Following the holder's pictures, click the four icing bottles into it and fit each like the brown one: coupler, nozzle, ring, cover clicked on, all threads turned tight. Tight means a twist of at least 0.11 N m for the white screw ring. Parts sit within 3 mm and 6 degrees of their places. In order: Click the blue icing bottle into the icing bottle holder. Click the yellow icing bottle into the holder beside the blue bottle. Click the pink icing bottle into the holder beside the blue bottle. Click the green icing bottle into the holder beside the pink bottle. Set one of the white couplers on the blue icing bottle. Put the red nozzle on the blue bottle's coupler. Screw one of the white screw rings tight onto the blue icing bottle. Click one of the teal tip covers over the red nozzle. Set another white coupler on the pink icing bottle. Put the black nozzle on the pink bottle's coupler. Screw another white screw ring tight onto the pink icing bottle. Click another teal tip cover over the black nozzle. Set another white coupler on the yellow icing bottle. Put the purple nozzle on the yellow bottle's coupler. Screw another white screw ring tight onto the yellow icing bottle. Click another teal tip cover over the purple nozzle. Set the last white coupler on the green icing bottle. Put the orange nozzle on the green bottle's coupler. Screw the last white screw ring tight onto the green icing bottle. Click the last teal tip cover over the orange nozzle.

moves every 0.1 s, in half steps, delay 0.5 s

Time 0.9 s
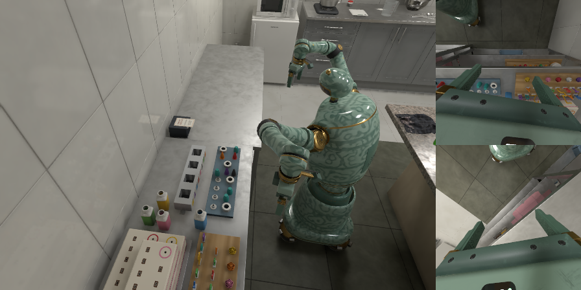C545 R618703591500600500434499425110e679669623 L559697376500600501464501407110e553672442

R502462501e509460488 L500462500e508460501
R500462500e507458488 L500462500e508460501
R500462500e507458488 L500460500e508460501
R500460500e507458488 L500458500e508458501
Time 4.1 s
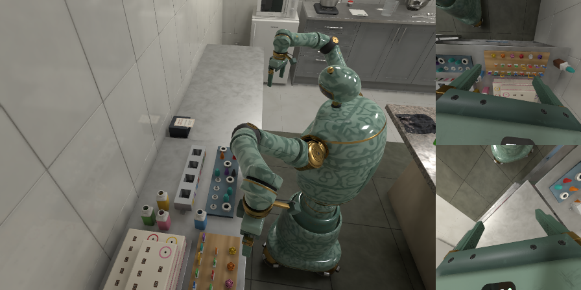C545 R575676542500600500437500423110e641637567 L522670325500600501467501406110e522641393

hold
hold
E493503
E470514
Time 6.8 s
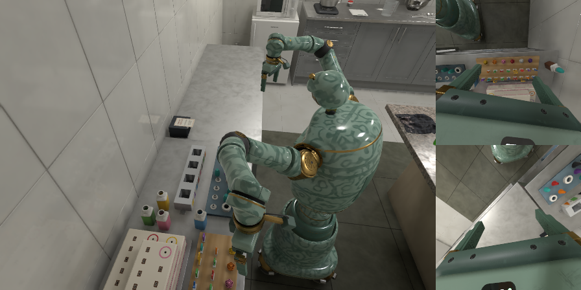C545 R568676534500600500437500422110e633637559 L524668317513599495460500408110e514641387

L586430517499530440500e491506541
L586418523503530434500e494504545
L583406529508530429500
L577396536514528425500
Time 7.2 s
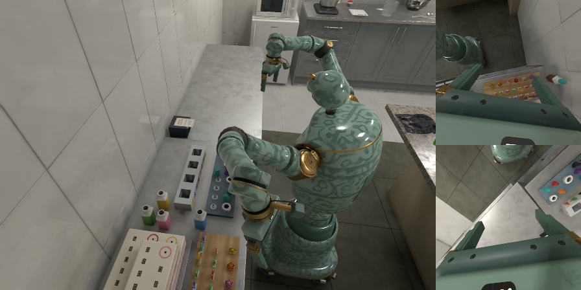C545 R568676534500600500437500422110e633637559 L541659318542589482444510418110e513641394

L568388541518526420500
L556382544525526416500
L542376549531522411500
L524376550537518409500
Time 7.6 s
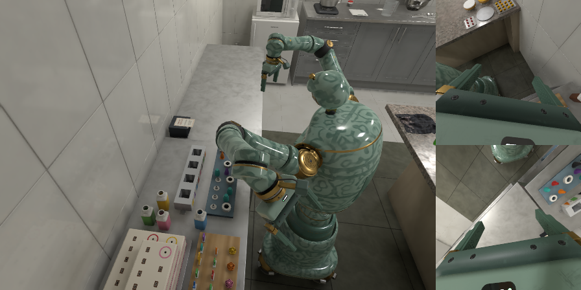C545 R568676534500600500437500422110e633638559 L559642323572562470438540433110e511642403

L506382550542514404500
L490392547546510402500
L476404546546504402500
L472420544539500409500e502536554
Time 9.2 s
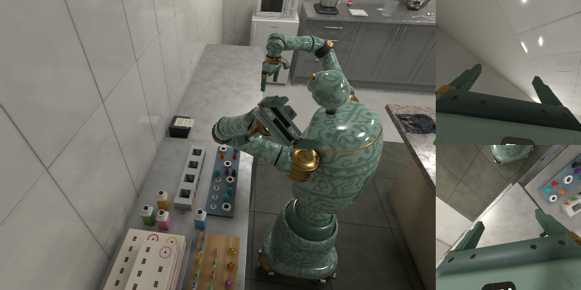C545 R568676534500600500437499422110e633637559 L536585341515443419562569463110e506668431

L481664461582492419500e506470501
L507660489582490421500e506470500
L532644517582490425500e506470498
L551620538578488429500
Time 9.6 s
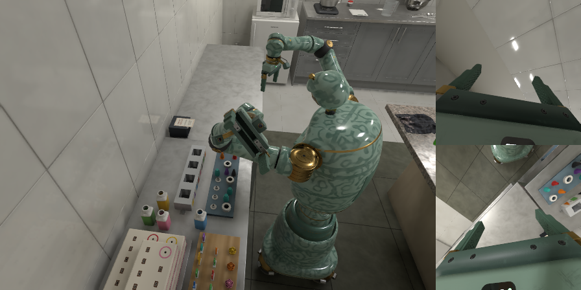C545 R568676534500600500437499422110e633637559 L513602331486478404571565474110e504671426

L565598555577486433500
L570572570573484436500
L573544580567482440500
L573520582563482443500
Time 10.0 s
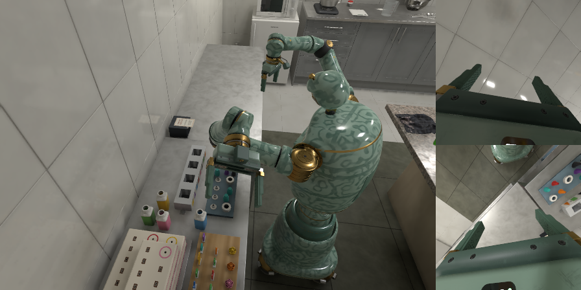C545 R568676534500600500437500422110e633637559 L513636328499542409598519508110e505666426

L567498583560482447500
L559480581554480451500
L548466576548480454500
L540456571545480458500e503486494
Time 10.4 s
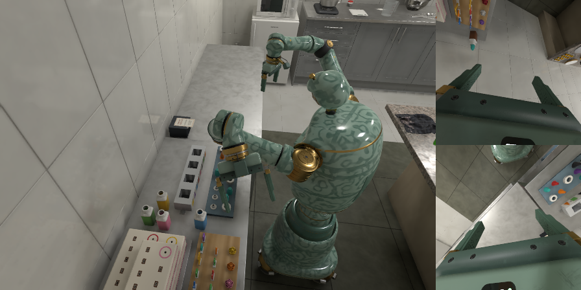C545 R568676534500600500437500422110e633637559 L528652343537574444592465515110e507661427

L531450564541480462500e503486494
L525448556535482465500e504488498
L516448549531484467500e504488498
L509450541526486472500e502492496
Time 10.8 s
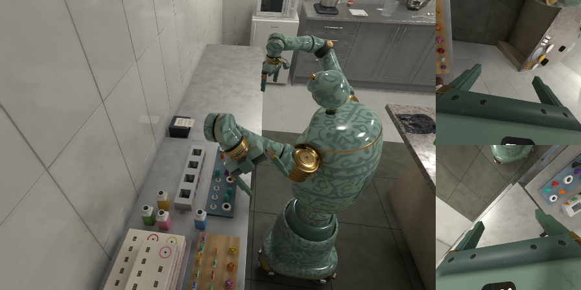C545 R568676534500600500437500422110e633637559 L540649361570569482571429505110e507658426

L507454536522486476500e502494496
L504462528518488480500e502494498
L502468522515490485500e502496500
L499474516511494489500
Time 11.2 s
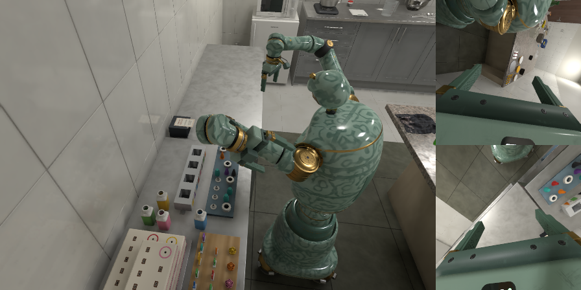C545 R568676534500600500437500422110e633637559 L545638374587549509550414491110e508655426

L499484510507496493500
L500492504
L502498500500498498500
hold
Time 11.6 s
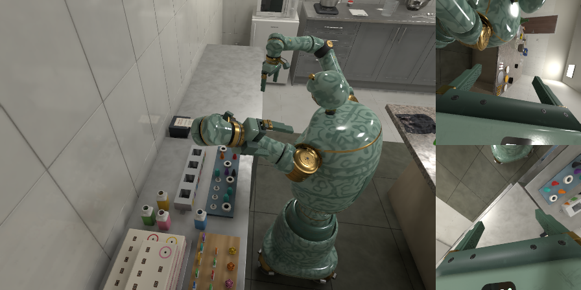C545 R568675534500600500437499422110e633637559 L546629380592533522537409482110e509653425

hold
hold
R498512502500516500460 L505494508492502503500
R496528504500534500460 L507486515482502505500e498508504
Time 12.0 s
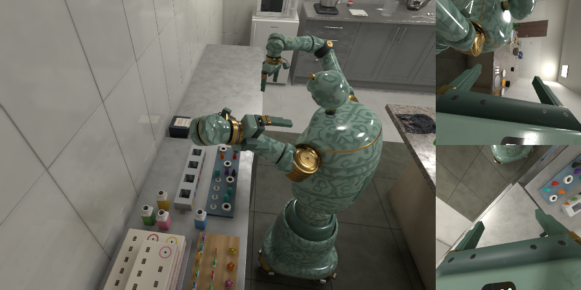C545 R568676534500600500437500422110e633638559 L545627382592530525535408480110e509653425

R495542508500548500464 L512480523473504508500e494512499
R491548509500556500500 L512478527467504509500e496508500
R491552509500562500500 L514478529465504509500
R491554509500562500500 L515478531465504509500
R491552509500564502500 L517476533465504509500
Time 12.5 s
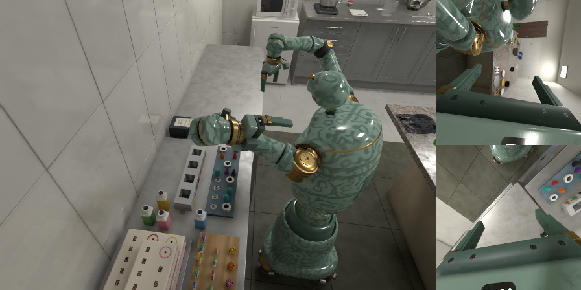C545 R567677534500600500434500425104e633638559 L546626382592530524535408482110e509653426

R491550509500564502500 L517478533465504509500
R493552509500562500500 L517478533464502507500
R491552509500562500500 L515478533464502507500
R491552509500562502500 L515478537464504507500
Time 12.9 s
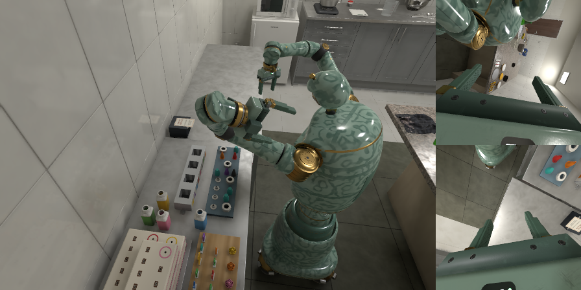C545 R565688536500600500407500463068e631646563 L549621389590542511541409506110e509654428

R491552509500562502500 L517480537464504507500
R491552509500562500500 L519480539466502507500
R491550509500564500500 L519480539467502509500e519494531
R491550509500564500500 L517482541464502507500
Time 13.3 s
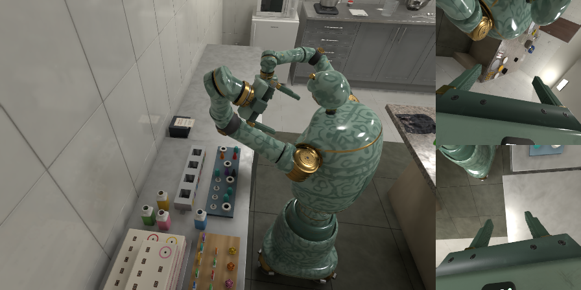C545 R563698538500600499400500503068e629652565 L551617395588548498547415526110e511653431

R493550509500560502500 L519484541466502507500
R493540507500546502500 L515488533474502504500
R496524504500530500500 L510492519484500503500
R498510500500516500500 L507496507492500501500
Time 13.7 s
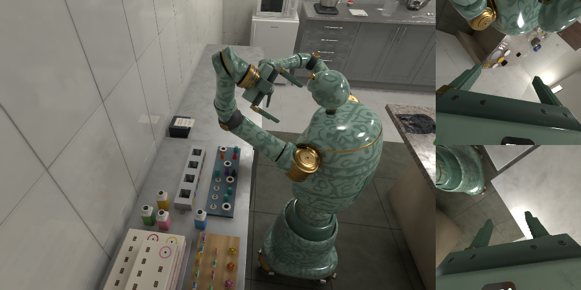C545 R561711540500600499415500553068e627661568 L555612404584550481553430548110e515653439

hold
L502500500500500500500
hold
L500498498
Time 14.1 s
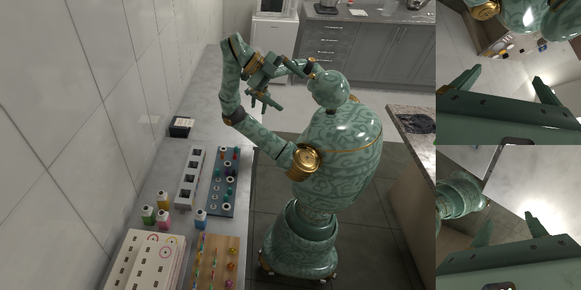C545 R559721542499600499443501582068e626668569 L558609412582548468557444561110e517653444

hold
hold
R502498498
hold
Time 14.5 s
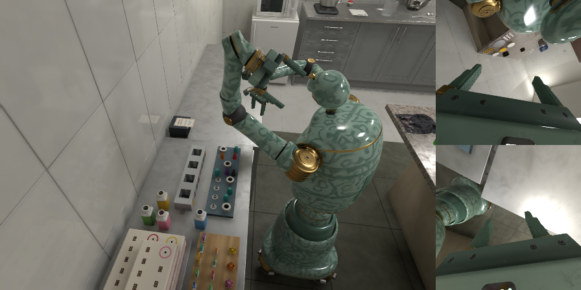C545 R559722542499600499446501584068e626668569 L559609413581548467557446562110e518654444

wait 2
B500502503
B500508510
B500516521
B500523533
B500530544
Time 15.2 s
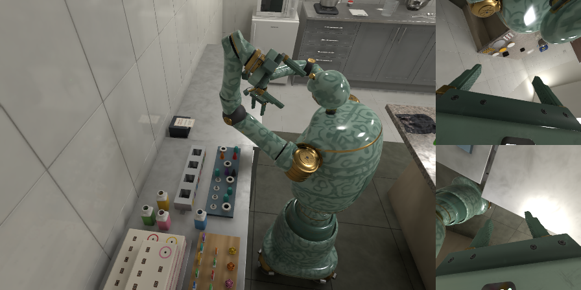C545 R559722542499600499446500584068e626668569 L559609413582548468557446562110e518653444

B499537553
B499543561
B498548568
B498551573
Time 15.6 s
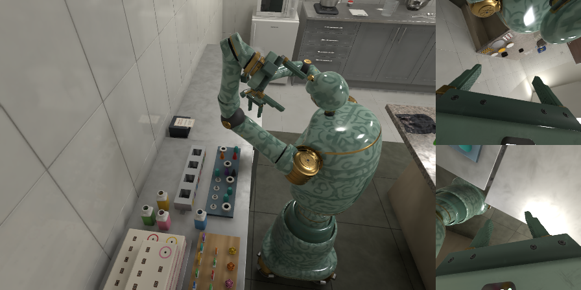C545 R549722533499600499441501581068e614668564 L557609404583548472553446565110e514653432

B497554577
B497555578
B497555578
B498553577
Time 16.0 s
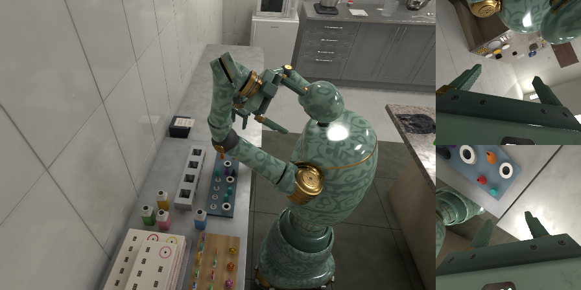C545 R526722507500600499430501571068e590668550 L553609381586548485542446573110e507653407

B498551573
B498547567
B498542560
B499537553
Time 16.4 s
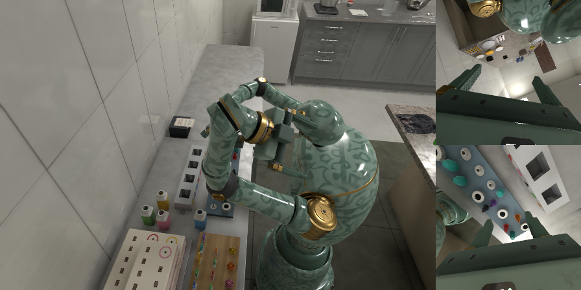C545 R500722460500600499415501553068e553668518 L555609344588548506524446580110e505653360

B500530543
B500523532
B500515521
B500507510
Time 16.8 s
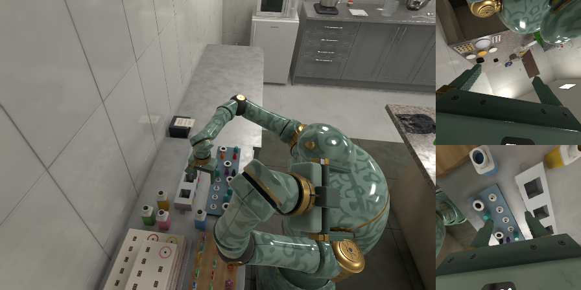C545 R485722408500600499405501532068e520668472 L566609308584548526505446584110e515653307

hold
hold
hold
hold
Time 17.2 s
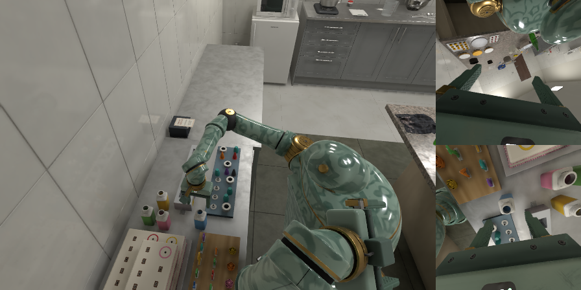C545 R483722386500600499403501522068e512668454 L573609294581548534497446584110e522653289

hold
hold
E499500
E489499
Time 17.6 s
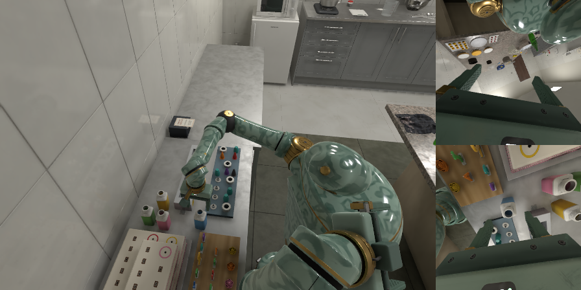C545 R483722385500600499402501521068e511668451 L574609294580548535496446584110e523653286

E467498
E437496
E406493
E379491
